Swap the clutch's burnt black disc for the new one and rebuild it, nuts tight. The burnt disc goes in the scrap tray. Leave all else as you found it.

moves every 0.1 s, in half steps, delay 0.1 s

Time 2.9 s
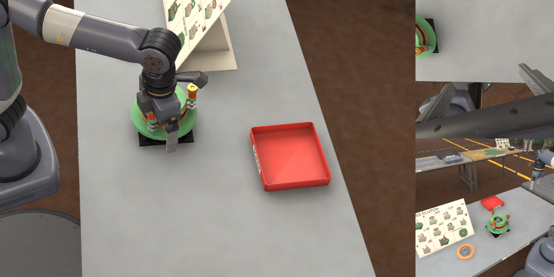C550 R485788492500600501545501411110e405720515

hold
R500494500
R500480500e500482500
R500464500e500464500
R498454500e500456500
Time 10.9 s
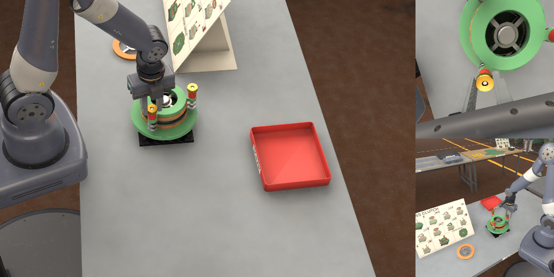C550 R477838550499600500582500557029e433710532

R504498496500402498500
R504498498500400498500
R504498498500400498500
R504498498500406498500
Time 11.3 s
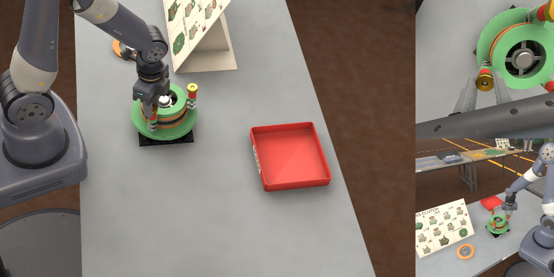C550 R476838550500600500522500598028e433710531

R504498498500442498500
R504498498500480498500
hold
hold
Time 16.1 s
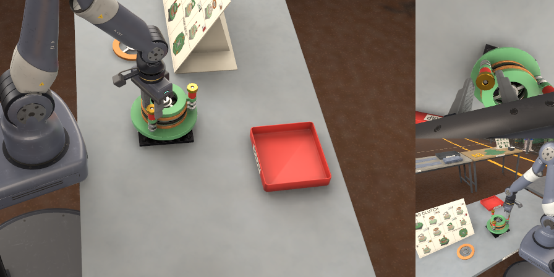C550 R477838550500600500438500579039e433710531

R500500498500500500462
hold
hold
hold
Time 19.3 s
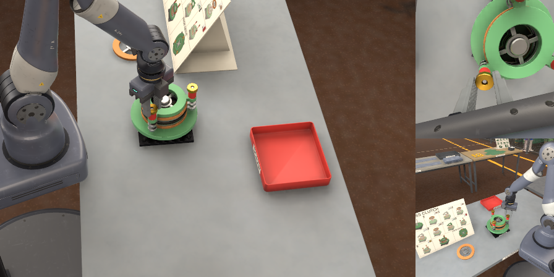C550 R477838550499600500551500586028e433710531

R502498498498392498500
R502498498500420498500
R502498498500462500500
hold
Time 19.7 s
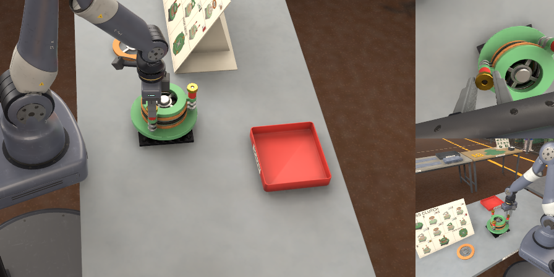C550 R477838550500600500487500599028e433710531

hold
R500500498500500500500
hold
hold
hold
R500500498500500500500
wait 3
R500500498500500500510
hold
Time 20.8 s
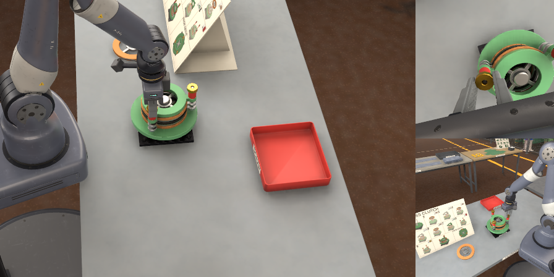C550 R477838550500600500486500599028e433710531

hold
hold
R500498500500502500500
R500498500500534498500
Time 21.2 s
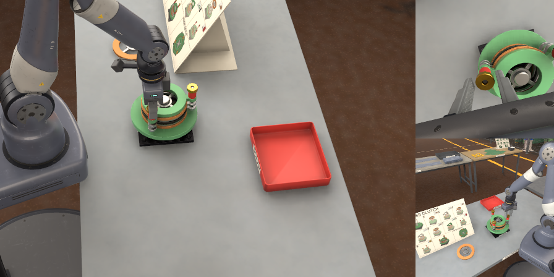C550 R477838550499600500486500599038e433710531

R500498500500578498500
R500500498500602500500
R500500498500608500500
R500500498502608500500
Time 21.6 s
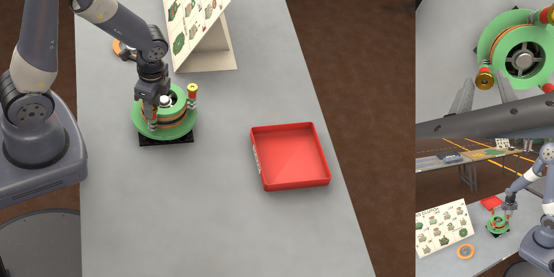C550 R477838550500600500552500585038e433710531

R500500500502608500500
R500498500500610500500
R500498500500608500500
R500500498502608500500
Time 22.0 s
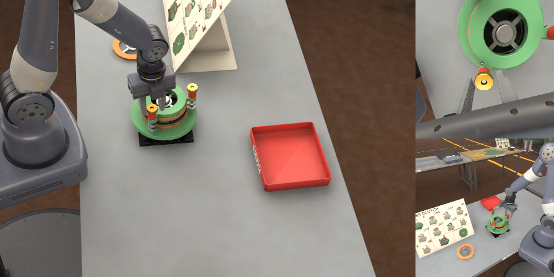C550 R477838550500600500598500520038e433710531

R500500498502610500500
R500500500500608500500
R500500500500608500500
R500500498502608500500
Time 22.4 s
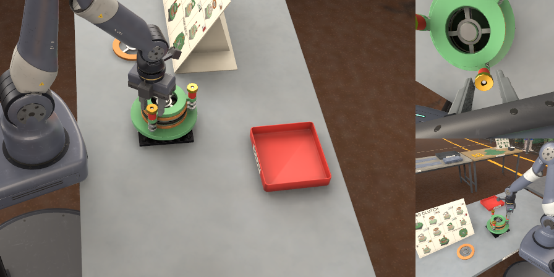C550 R477838550500600500581500441038e433710531

R498498498502608500500
R498498500500606500500
R500500500500608500500
R500500498502608500500
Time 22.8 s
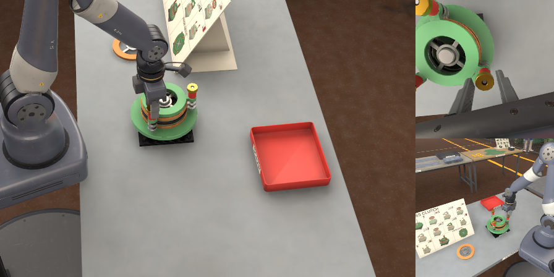C550 R477838550500600500512500401038e433710531

R500500498502608500500
R500500500500606500500
R500500500500608500500
R500498498502610500500
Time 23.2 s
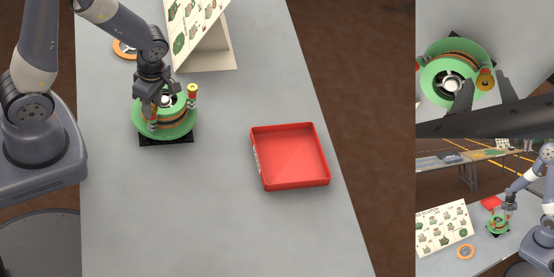C550 R477838550500600500436500423038e433710531

R500498498502608500500
R500500500500606500500
R500500500500610500500
R500500498500608498500
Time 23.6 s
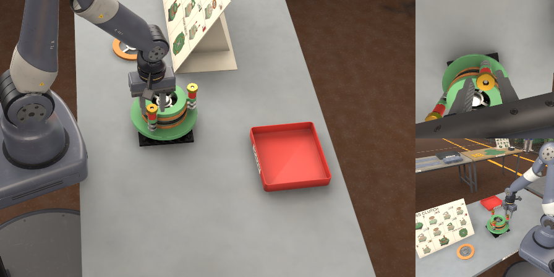C550 R477838550500600500400500496038e433710531

R498500498500606498500
R498500500502608500500
R500498500502608500500
R500498498500576500500
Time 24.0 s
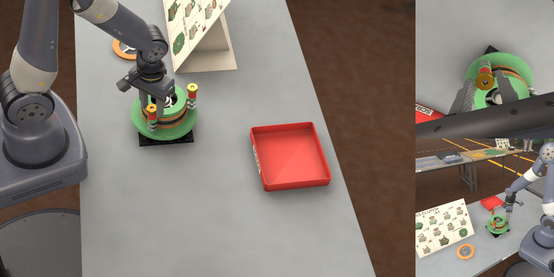C550 R477838550500600500429500570038e433710531

R500500498500532500500
R500500500
R500500500500500500462
hold
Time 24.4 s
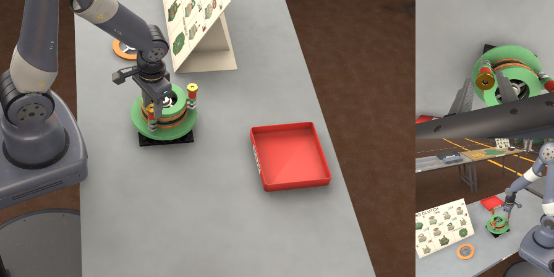C550 R477838550500600500439500579032e433710531

hold
hold
R500500498500498500500
R500498498500466500500
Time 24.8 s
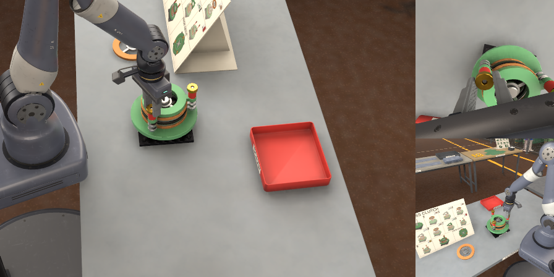C550 R477838550500600500439500579028e433710531

R500498498500422500500
R500498498500398500500
R502498498498392500500
R502498498498390500500
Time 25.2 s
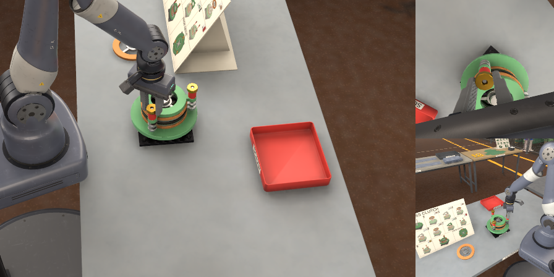C550 R477838550500600500403500522028e433710531

R502498498500392500500
R502498498500392500500
R502498498500390500500
R502498498500388500500
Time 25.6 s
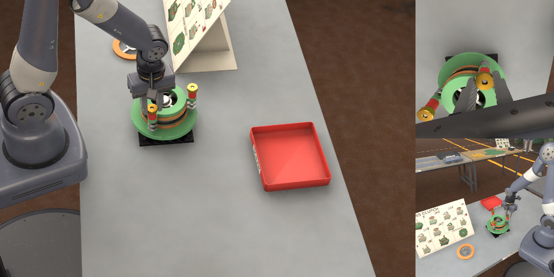C550 R477838550500600500417500444028e433710531

R502498498498392500500
R504498498498390498500
R504498498500390500500
R504498498498390500500
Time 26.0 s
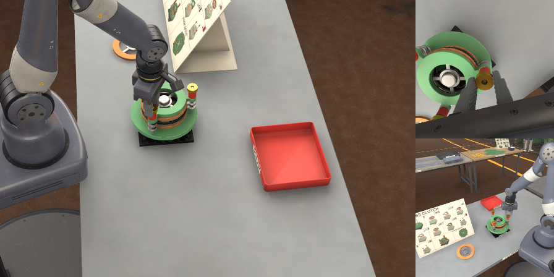C550 R477838550499600500484500401028e433710531

R504498498498388498500
R504498498500390498500
R504498498500392498500
R504498500498392498500
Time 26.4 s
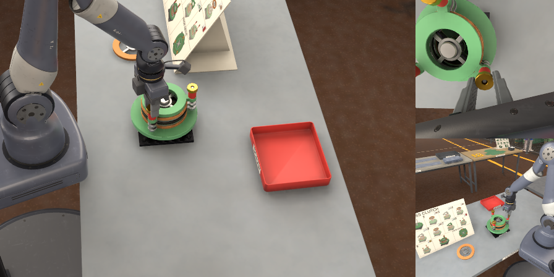C550 R477838550499600500562501422028e432710531

R504498500498392498500
R504498500500390498500
R502498500500392498500
R502498500500390498500
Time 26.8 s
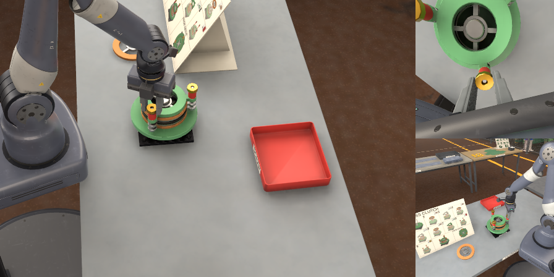C550 R477838550500600500600500492028e433710531

R502498500500390498500
R502498500500390498500
R502498500500392498500
R502498500500390498500
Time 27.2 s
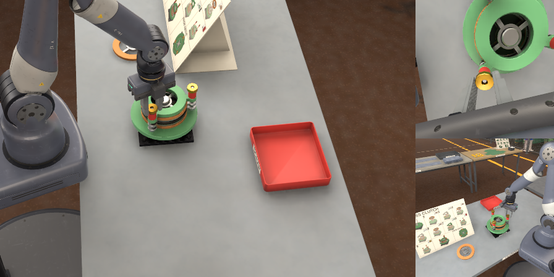C550 R477838550500600500573500568028e433710531

R502498500500392498500
R500498500500394498500
R500498500500394500500
R500498498500424500500
